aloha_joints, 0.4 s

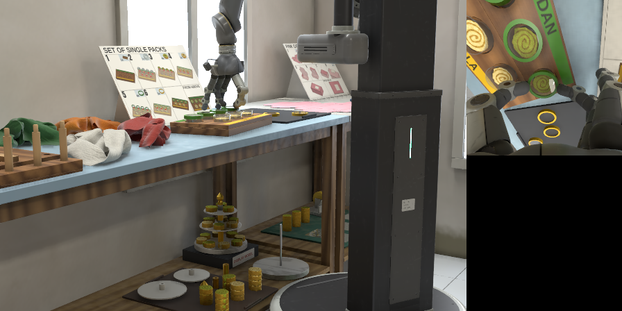R joints -49 42 -24 115 23 38 -20, 473 227 61, -5 -1 -100, 98 19 -5, 48, tips 0 -39 161, 30 103 172, 0 33 161, -30 103 172. Torso joints 794. Base. Camera -1518 1248 277, 87 -45 -17, -46 -89 -1
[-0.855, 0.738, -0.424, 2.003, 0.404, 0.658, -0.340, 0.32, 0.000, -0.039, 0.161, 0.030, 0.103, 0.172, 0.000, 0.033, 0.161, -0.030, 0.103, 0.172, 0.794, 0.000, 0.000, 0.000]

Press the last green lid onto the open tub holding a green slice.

[-0.855, 0.739, -0.424, 2.003, 0.405, 0.658, -0.341, 0.34, 0.000, -0.038, 0.160, 0.030, 0.124, 0.157, 0.000, 0.037, 0.162, -0.030, 0.124, 0.157, 0.794, 0.000, 0.000, 0.000]
